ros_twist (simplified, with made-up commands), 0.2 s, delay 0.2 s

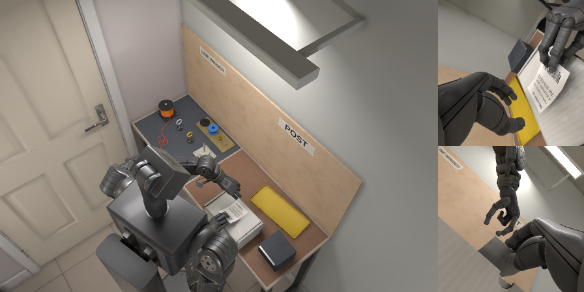R 341 -46 114, 92 -24 -30, 31 -2 95, 0, tips 13 37 103, 21 46 105, 4 45 105, -9 36 47, -18 35 43. L 431 -24 167, 35 -11 -93, 14 99 -7, 30, tips 13 -18 104, 20 -60 105, 5 -60 105, -8 -34 56, -18 -33 50. Base. Camera -267 -473 1644, 47 35 -81, 59 -81 -1

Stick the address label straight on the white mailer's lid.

right_twist: {linear: {x: 0.004, y: -0.002, z: 0.008}, angular: {x: 0.00, y: 0.00, z: 0.00}}
right_gripper: {position: 0.004}
right_thumb: {thumb_x: 0.000, thumb_y: -0.021, thumb_z: 0.003}
right_index: {index_x: 0.000, index_y: 0.018, index_z: 0.000}
right_middle: {middle_x: -0.001, middle_y: 0.016, middle_z: 0.001}
right_ring: {ring_x: 0.000, ring_y: 0.000, ring_z: 0.000}
right_little: {little_x: 0.000, little_y: 0.000, little_z: 0.000}
left_twist: {linear: {x: -0.049, y: -0.015, z: -0.116}, angular: {x: 0.02, y: 0.19, z: 0.00}}
left_gripper: {position: 0.030}
left_thumb: {thumb_x: 0.000, thumb_y: 0.000, thumb_z: 0.000}
left_index: {index_x: 0.000, index_y: 0.000, index_z: 0.000}
left_middle: {middle_x: 0.000, middle_y: 0.000, middle_z: 0.000}
left_ring: {ring_x: 0.000, ring_y: 0.000, ring_z: 0.000}
left_little: {little_x: 0.000, little_y: 0.000, little_z: 0.000}
cmd_vel: {linear: {x: 0.000, y: 0.000}, angular: {z: 0.00}}
